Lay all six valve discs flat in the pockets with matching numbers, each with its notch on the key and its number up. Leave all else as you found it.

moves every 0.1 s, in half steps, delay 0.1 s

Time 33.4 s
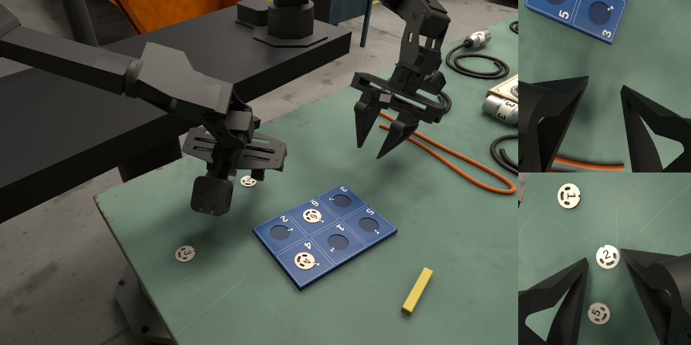C541 R492610372510593535597499474038 L545600378469593480439497579038

R523496511
R521496512
hold
hold
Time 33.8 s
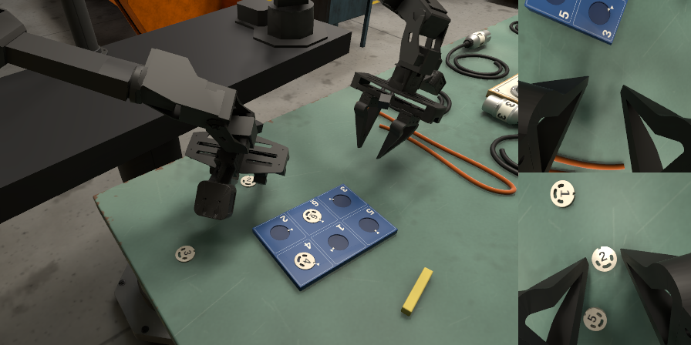C541 R493612372510593535597499474038 L545600378469593480439497579038

hold
hold
R515480512
R515482512502498493486
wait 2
R512482511500498494493
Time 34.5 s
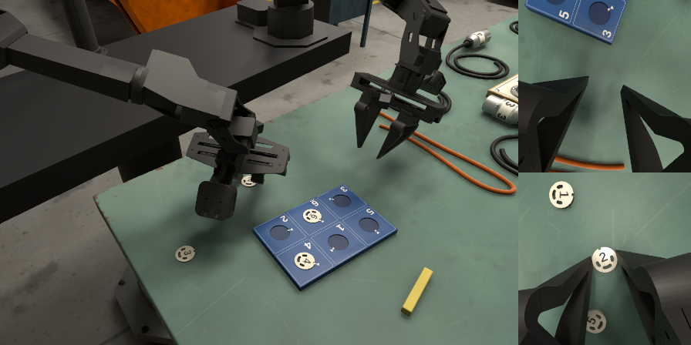C541 R493612372510593535597499474027 L545600378469593480439497579038

hold
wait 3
R514446504499504492500
R518414496499514492500
R522398478499534492500
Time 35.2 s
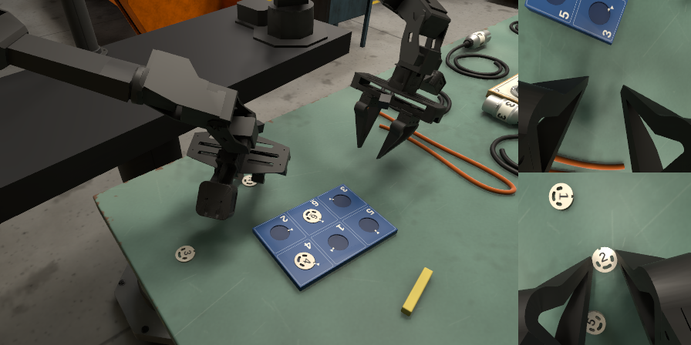C541 R494612373511593535596499474027 L545600378469593480439497579038

R527392457500556487500
R537412425501580478500
R545438393500598470500
R551454374504608463500
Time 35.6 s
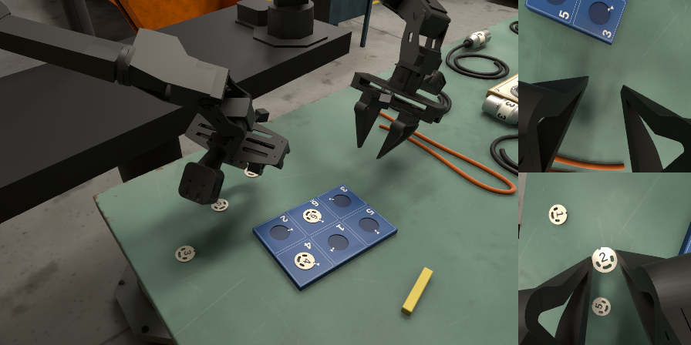C541 R495604369519593531587499451027 L545600378469593480439497579038

R551462372508608457500
R544476389514600461500
R535490412518586466500
R530488441517560475500
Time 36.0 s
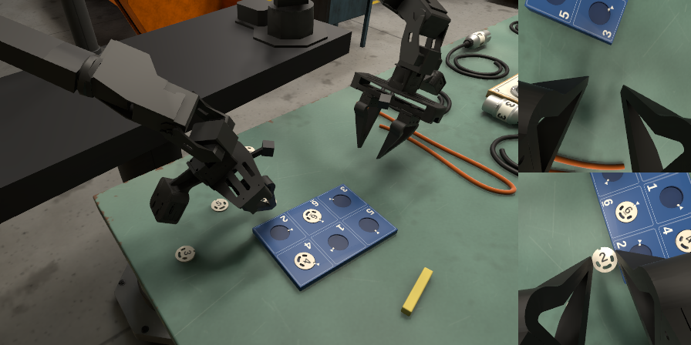C541 R502605351547587514543491410027 L545600378469593480439497579038

R529480462512536479500
hold
R515480488
hold
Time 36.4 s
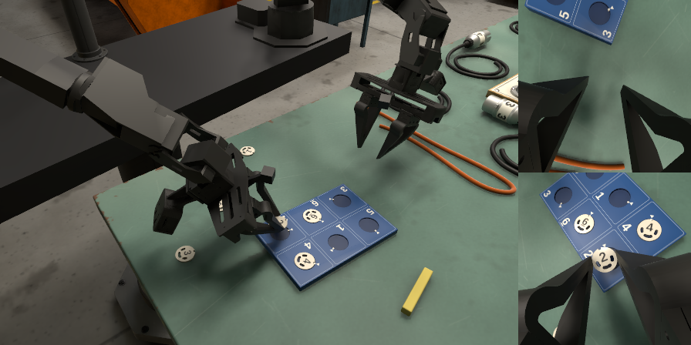C541 R505606344558581507518495402027 L545600378469593480439497579038

hold
R512488487
R516492484
R517492483
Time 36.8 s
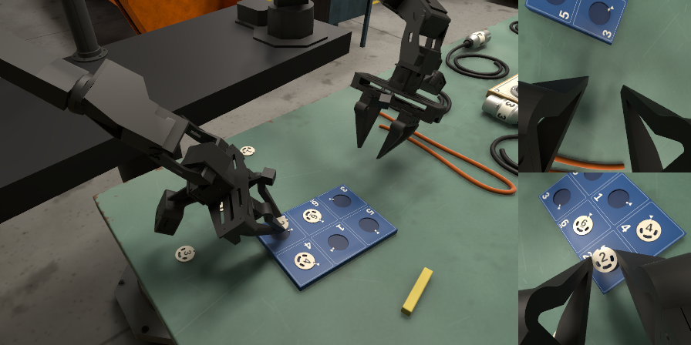C541 R505607344558581507518496402027 L545600378469593480439497579038

hold
R515476488500502494500
hold
hold
R514472491500502494511
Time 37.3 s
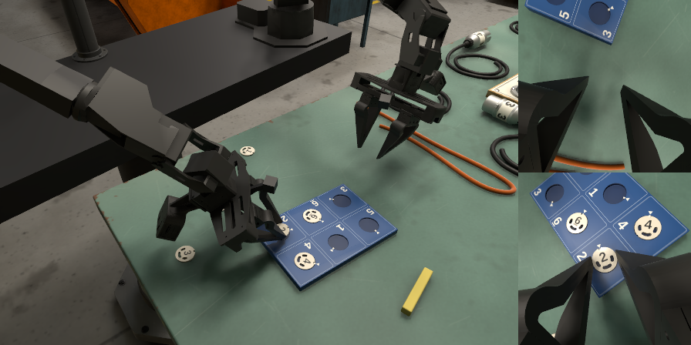C541 R506609343558581507517496402027 L545600378469593480439497579038

hold
hold
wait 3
R510454492498500494500
R501436491
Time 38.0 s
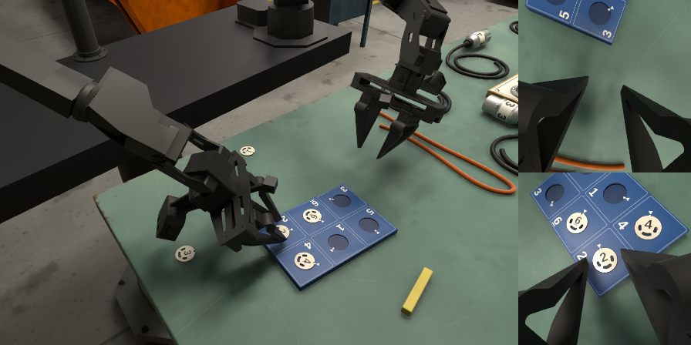C541 R505609343558581507517496402038 L545600378469593480439497579038

R483428489497500497500
R461422484496500501500
R426432475495502510500
R393448467494502519500
